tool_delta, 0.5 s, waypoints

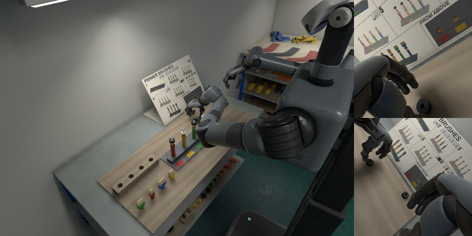R 288 700 1148, 0 100 0, -96 0 26, 34, tips 17 21 124, 26 72 125, 6 72 124, -13 40 66. L 63 816 1035, 0 100 1, 84 0 -54, 45, tips 17 -16 123, 26 -78 125, 6 -78 124, -13 -40 67. Camera 875, -4 63 78, 100 6 0

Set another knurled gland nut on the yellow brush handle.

R500500500500500500499t500500500i500501500m500500500r500500499 L498498527500500500495t500497500i500503500m500501500r500500501
